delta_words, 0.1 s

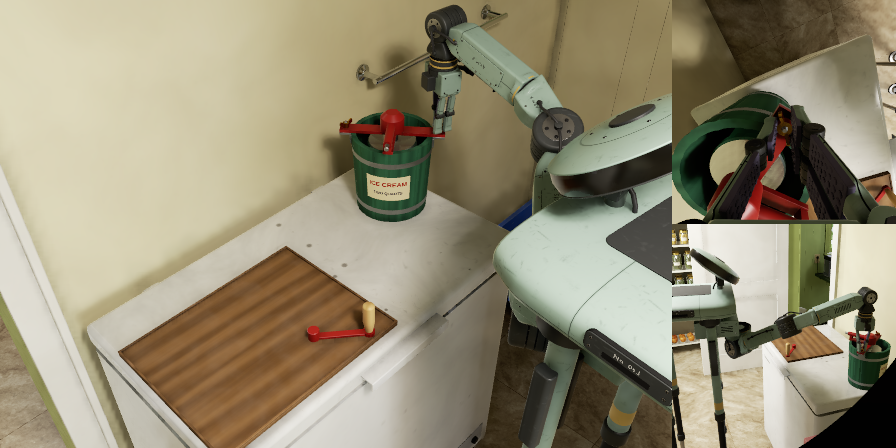R 213 827 1417, 0 100 0, 37 0 -93, 14. Base. Camera 1067, -3 62 78, 100 4 0

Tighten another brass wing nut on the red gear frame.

R left 1 away 2 cw 6 open 35 B500500500
